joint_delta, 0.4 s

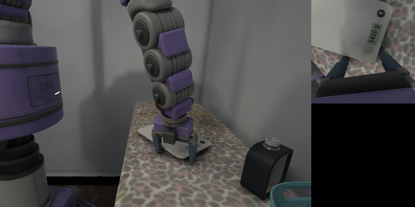R joints 9 25 6 19 29 11 62, 583 -63 750, 9 29 -95, 96 -29 1, 94. Torso joints 129. Camera 567 -549 1044, -10 95 -29, 99 11 5

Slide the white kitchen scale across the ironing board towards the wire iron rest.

R444496495509544488517500
